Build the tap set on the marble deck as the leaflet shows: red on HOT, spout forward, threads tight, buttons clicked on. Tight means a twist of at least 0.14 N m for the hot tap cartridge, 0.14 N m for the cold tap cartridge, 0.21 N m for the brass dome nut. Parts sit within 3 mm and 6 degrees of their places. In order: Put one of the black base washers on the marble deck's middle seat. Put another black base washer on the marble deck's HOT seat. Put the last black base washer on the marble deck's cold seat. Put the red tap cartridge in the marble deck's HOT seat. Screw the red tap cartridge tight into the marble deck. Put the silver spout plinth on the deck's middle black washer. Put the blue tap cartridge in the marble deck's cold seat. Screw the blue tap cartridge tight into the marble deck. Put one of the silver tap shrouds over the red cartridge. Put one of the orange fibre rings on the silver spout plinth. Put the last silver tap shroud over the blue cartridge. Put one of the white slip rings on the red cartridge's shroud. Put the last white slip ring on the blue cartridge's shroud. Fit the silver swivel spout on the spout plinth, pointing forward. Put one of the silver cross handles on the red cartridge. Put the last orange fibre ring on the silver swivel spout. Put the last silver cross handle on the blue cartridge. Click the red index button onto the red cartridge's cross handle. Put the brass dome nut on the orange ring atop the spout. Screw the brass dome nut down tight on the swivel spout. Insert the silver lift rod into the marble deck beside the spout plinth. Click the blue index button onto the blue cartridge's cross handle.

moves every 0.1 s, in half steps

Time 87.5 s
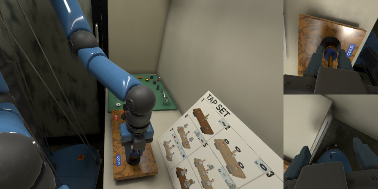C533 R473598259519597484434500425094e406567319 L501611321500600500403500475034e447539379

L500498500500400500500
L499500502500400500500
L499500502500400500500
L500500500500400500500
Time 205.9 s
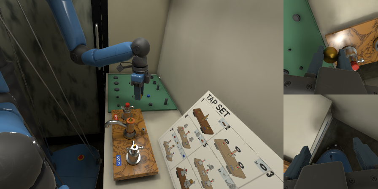C533 R473598259519597484434500425094e406567319 L502596385508600498468501405031e427563417

L482480397498518501500
L482480397500518500500
L482480397500518500500
L484480399498518499500
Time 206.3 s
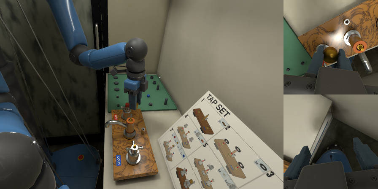C533 R473598259519597484434500425094e406567319 L498592362507600497456501410031e431560408

L484482406498518499500
L488492428498514499500
L493502452500508500500
L496504478499504502500
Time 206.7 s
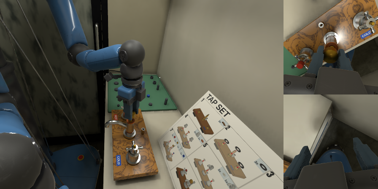C533 R473598259519597484434500425094e406567319 L496591348507600497448501415031e434557400

hold
L499500502
hold
L500500500
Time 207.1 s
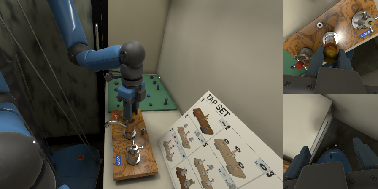C533 R473598259519597484434500425094e406567319 L496591348506600496447500415031e434557400

L501508498
L502516499
L502518501
L499514502
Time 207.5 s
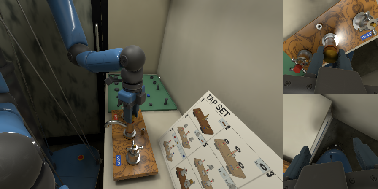C533 R473598259519597484434500425094e406567319 L496594348506600496447500415031e434557400

hold
L499502502
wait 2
L499500502501502498510
L499500502501502498509
